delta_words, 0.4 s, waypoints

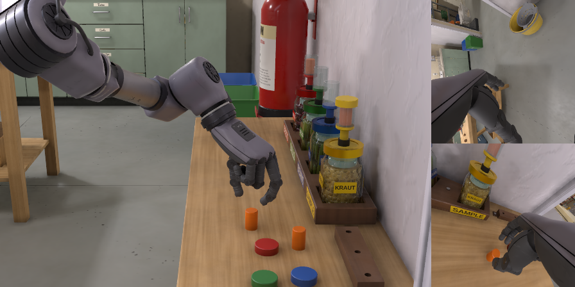R 66 438 996, 1 100 0, 87 0 -49, 39, tips 15 20 125, 23 74 126, 5 74 126, -11 40 66, -27 38 60. L -559 327 1739, -68 73 3, -45 -39 -80, 96, tips 15 12 123, 26 -105 124, 5 -106 125, -16 -106 122, -40 -102 103. Base. Camera 507, 0 33 95, 100 0 0

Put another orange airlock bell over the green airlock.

R left 1 down 3 near 3 cw 1t500500500i500499500m500500500r500500500l500500500 L right 0 tipaway 0 B500500500
